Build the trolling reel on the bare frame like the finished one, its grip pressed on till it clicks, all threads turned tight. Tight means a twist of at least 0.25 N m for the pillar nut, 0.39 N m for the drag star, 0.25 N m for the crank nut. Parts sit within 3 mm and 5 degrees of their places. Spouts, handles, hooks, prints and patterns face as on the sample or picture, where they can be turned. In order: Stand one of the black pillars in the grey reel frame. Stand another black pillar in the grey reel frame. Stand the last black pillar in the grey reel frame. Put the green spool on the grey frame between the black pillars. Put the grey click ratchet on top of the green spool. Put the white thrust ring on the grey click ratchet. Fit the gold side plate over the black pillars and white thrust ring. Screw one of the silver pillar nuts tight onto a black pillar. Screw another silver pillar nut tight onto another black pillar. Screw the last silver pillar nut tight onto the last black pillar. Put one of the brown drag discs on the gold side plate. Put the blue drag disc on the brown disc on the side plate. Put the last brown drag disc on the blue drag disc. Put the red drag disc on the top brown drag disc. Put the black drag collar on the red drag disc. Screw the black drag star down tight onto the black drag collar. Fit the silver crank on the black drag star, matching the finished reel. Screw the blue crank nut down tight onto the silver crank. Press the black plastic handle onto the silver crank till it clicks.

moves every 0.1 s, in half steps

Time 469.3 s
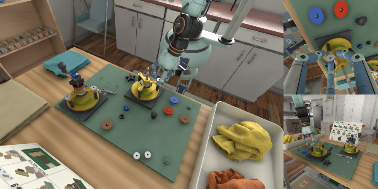C549 R528608371479598500410481460033t500475646i521512646m479512646e553467403

R500500500523394499500
R500500500522394501500
R500500500524392501500
R500500500524392501500
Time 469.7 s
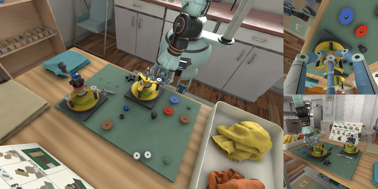C549 R528608371479598500468493406033t500475646i521512646m479512646e553467403

R500500500525394499500
R500500500525394499500
R500500500524392501500
R500500500522392501500
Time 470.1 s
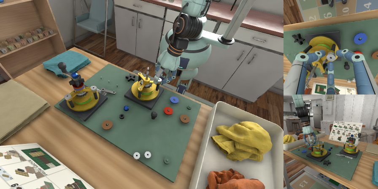C549 R528608371479598500546510412033t500475646i521512646m479512646e552467403

R500500500523394499500
R500500500525392499500
R500500500522394501500
R500500500521394497500
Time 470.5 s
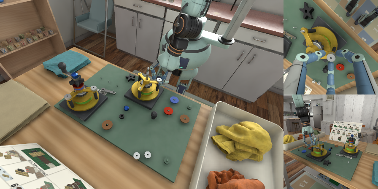C549 R528609371479598500595520476033t500475646i521512646m479512646e552467403

R498500500520398492500t500503500i498499500m502499500
R498500500517410489500t500504500i496498500m504498500
R498500500513424489500t500504500
R498500500506454493500t500504500i496498500m504498500
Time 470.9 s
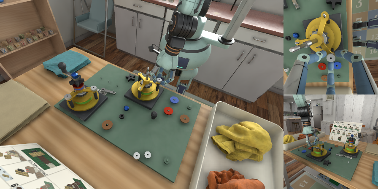C549 R528609371487599500590512542027t500479646i519511646m481511646e551467404

R500502500t500504500i496498500m504498500
R500502500498520500500t500506498i492495497m508495497
R500502500494550499500t500515492i480488488m520488488
R500502500490578500500t500517490i478488485m522487485
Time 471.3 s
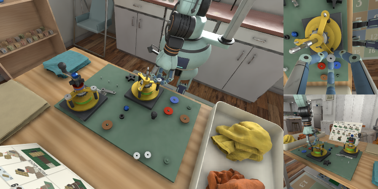C549 R528609371488599500594511533020t500483646i516508646m484509646e550467404

R500500500487596501500t500512494i483492490m516490490
R500498500486606499500t500512494i482492490m517489490
R500498500486608499500t500518491i476488485m523486485
R498500498487608501500t500521488i473486481m527484481
